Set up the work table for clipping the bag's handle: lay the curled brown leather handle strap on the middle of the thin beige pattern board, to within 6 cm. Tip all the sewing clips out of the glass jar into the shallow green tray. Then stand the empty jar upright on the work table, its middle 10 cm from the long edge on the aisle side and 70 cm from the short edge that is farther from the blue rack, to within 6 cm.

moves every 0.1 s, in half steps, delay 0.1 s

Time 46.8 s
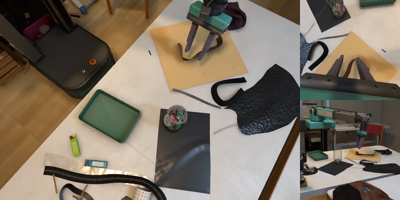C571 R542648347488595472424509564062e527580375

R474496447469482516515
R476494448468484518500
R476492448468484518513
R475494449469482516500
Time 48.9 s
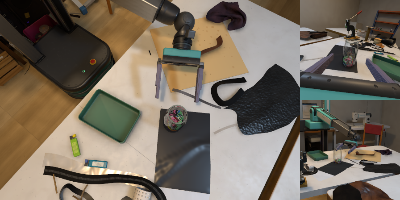C571 R523647301489529405401500512127e509620377

R496512460
R493518442
R492520429500500500485
R491522426
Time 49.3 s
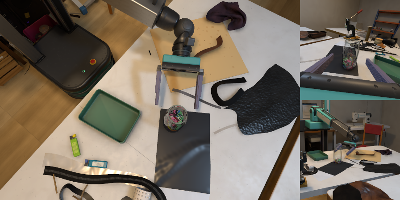C571 R522649293489529405401500512127e508622370

R493520432500500500475
R495516447
R494512461
R496506479
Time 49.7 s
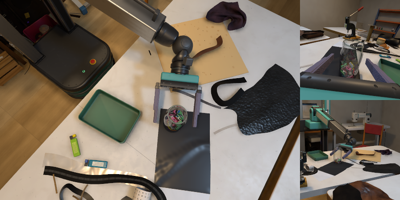C571 R521653279488529405401500512115e508626357

hold
hold
R499500502500500500460
R500500500500500500460
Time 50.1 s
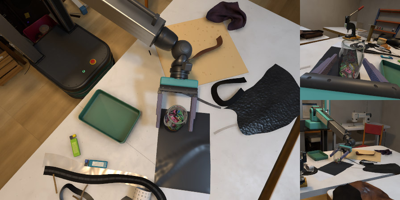C571 R520654277489529405401500512102e507627355

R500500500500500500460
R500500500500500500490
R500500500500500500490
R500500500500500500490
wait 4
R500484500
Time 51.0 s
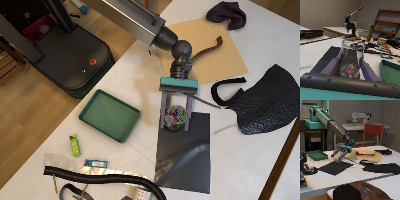C571 R520654277489529405401500512073e507627355

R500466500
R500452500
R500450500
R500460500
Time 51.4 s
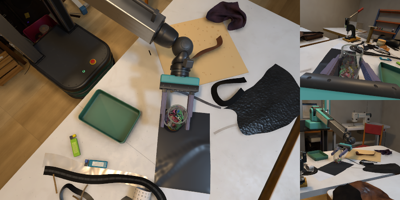C571 R520648277489529405401500512073e507621355

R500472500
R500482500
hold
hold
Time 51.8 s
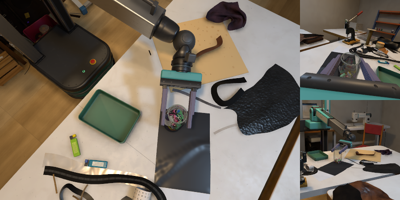C571 R520642277489529405401500512073e507615355

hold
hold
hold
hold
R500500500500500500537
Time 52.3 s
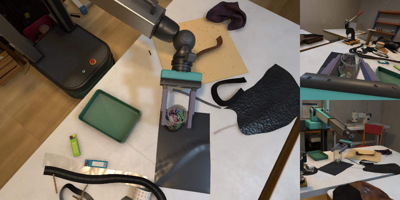C571 R520642277489529405401500512072e507615355

hold
hold
hold
hold
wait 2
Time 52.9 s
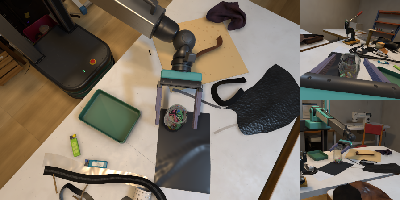C571 R520642277489529405401500512109e507615355

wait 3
R502516501
R501532503500500500497
R501544503
R501546503
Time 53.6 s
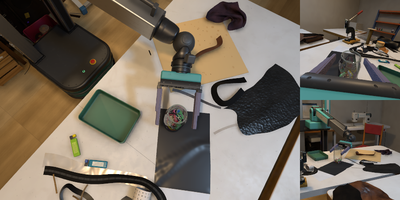C571 R520645277489529405401500512109e507618355

R501542503
R501530503500500500495
R499516502
R500506500
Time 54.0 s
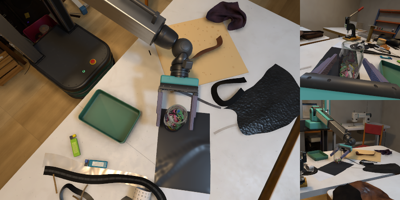C571 R520653278489529405401500512102e507626356

R500502500
R500500500500500500460
R500500500500500500460
R500500500500500500460
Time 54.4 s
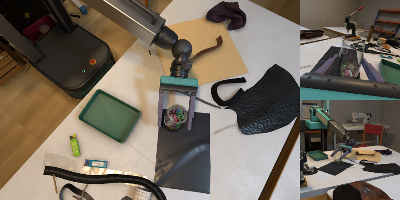C571 R520654278489529405401500512082e507627356

R500500500500500500490
R500500500500500500490
R500500500500500500490
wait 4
R500484500
R500466500
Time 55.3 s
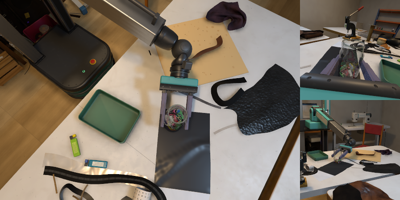C571 R520654278489529405401500512073e507627356

R500452500
R500450500
R500456500
R500468500
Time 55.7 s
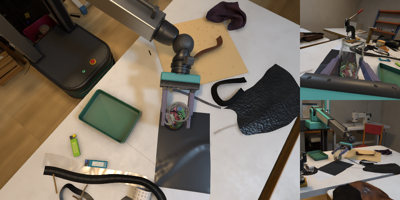C571 R520646278489529405401500512073e507619356

R500482500
R500492500
hold
hold
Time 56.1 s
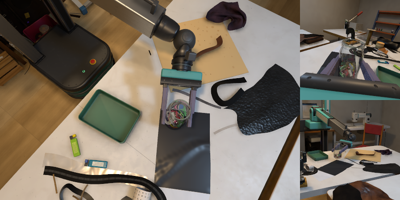C571 R520642278489529405401500512073e507616356

R491498499499502490500
R480498497499506478500
R473498495497510470500
R471496494496510465500
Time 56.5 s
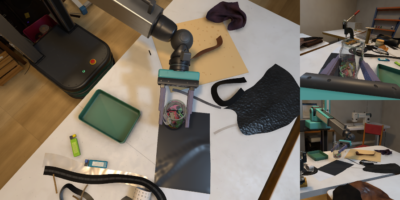C571 R518642277489530405402510515073e505615356

R468498494494510464500
R468500494496512465500
R468500494496512465500
R469500493497512463500
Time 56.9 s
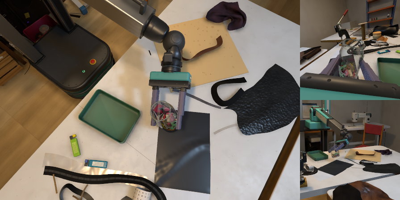C571 R511642276489529405409536522073e499615355

R466502493495512462500
R468504494494512464500
R468504494496512465500
R469506493496512465500
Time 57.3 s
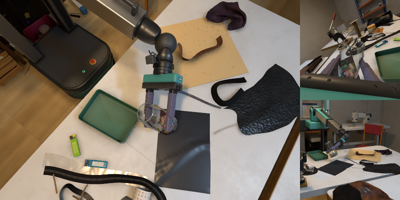C571 R504643274489529405425560527073e492616354

R469506493497512463500
R468508494495510462500
R470508496494510464500
R470508496496512465500
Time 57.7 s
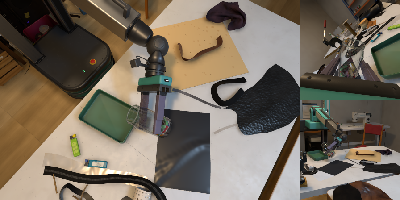C571 R498644273489529405447579530073e486617353

R471510494497512463500
R471510494497512463500
R473510495497510467500
R477508495498508473500
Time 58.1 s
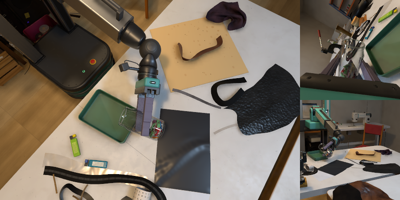C571 R491646272489529405473591531073e480619352

R487504499498504485500
R496500500499502494500
hold
hold
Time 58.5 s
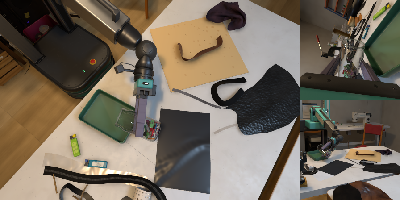C571 R489647271489529405483594531073e477620352

R498498499498504487500
R495498497497508475500
R492498498495510466500
R490500496494510464500
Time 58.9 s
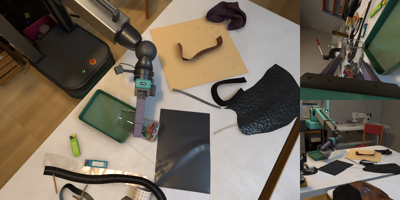C571 R488647271489529405495595530073e477620352

R489500498493510465500
R489500498492510467500
R489500498491510469500
R488498500492508471500
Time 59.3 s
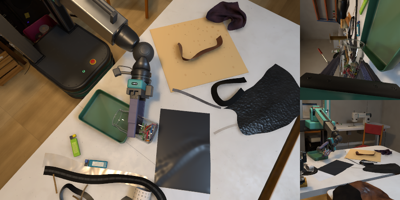C571 R486648270489527404522595524073e475621352

R488492500494506475500
R490486501494506475500
R490486501494506475500
R489486503494506475500
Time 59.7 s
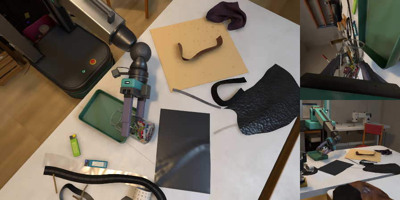C571 R484646270489524404541589518073e473621352

R486486503493506477500
R486486503493506477500
R486488503495506478500
R485488505496506476500
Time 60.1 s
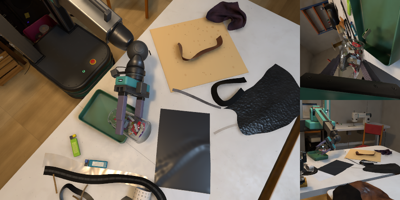C571 R481643271489522403557582512073e470621353

R484488507494506475500
R484488507492504474500
R481490507492504474500
R478490510492506471500
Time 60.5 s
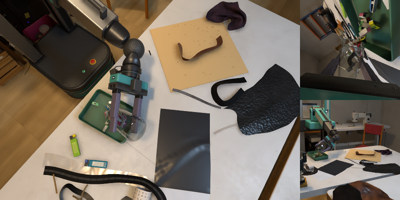C571 R478641272489519403571570506073e467620355

R475490513492508467500
R475490513492506467500
R479492511493504470500
R483494508494504475500
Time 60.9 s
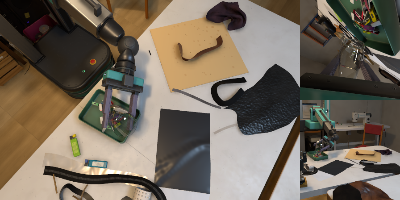C571 R473639275489516402586551499073e463620357

R491496506497504486500
hold
hold
hold
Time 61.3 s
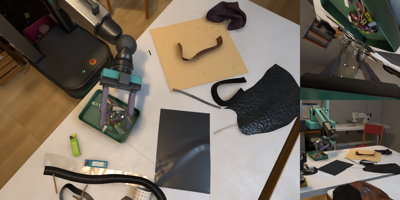C571 R471639276488515402590544496073e461620359

R500498500503496525500
R500498500505492553500
R500500500508488571500
R500500500509488581500
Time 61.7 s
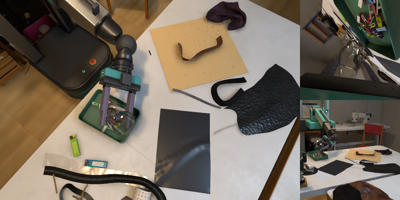C571 R471639276488515402576565501073e461620359

R498498499509486585500
R500498500510486586500
R500498500510488586500
R500498500510488586500
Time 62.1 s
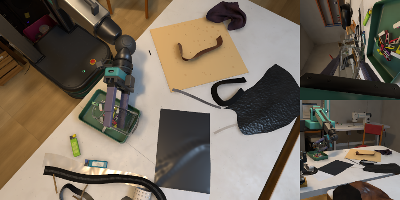C571 R471639276489516402523596513073e460620359

R500500500509486588500
R500500500509486585500
R501498503508488582500
R502498520509492566500
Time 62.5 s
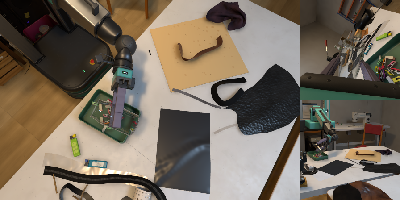C571 R471639276489515402460590518073e460620359

R504498543509496546500
R506498560510500534500
R507500565511500532500
R509500566511500535500
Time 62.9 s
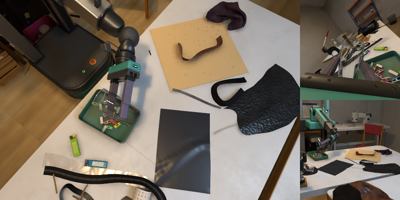C571 R472639285486518403432570523073e462619365

R507500565511500535500
R506500567512500533500
R506500567512500533500
R507500568514498534500
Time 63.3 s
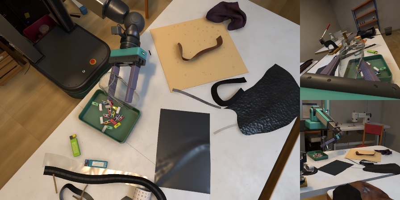C571 R474639300481522404416548528073e466616377

R509502566514498534500
R507504565514498534500
R507508565512498533500
R506522562513496532500
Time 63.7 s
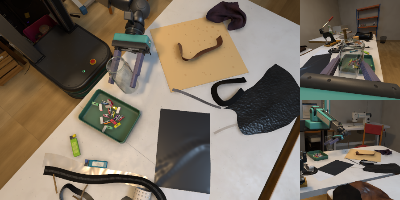C571 R475640314476526406407521530073e470614388

R507540558514496530500
R504552540510498522500
R502556520505500510500
R500546507
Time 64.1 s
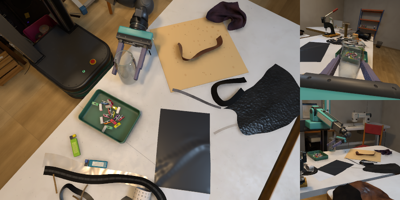C571 R476649324473528408404501528073e473619397

R501532503
R500516500
hold
R500500500502500501500
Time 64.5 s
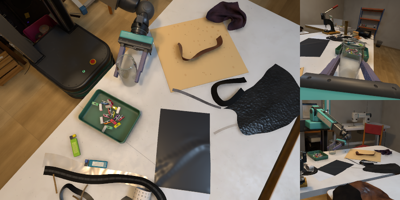C571 R476654325473529408404501529073e473625397

hold
R500500500
R500500500500500500540
R500500500500500500540
R500500500500500500540
R500500500500500500540
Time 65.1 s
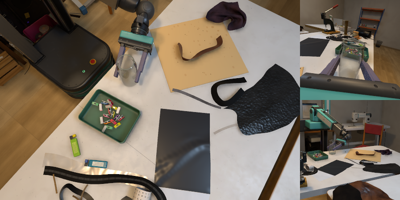C571 R476654325473529408404500529073e474625397

R500500500500500500540
R500500500500500500522
hold
hold
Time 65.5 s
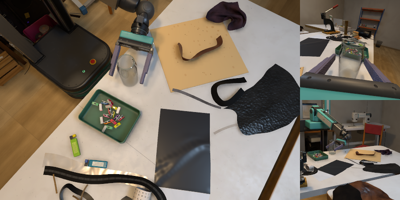C571 R476654325473529408404500529113e474625397

hold
R507492523
R515482552
R523468577
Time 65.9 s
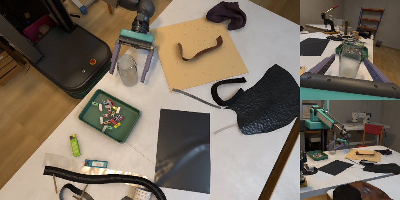C571 R477653328473529408404500529115e474624398

R527456589
R523438580
R519422561
R513424541
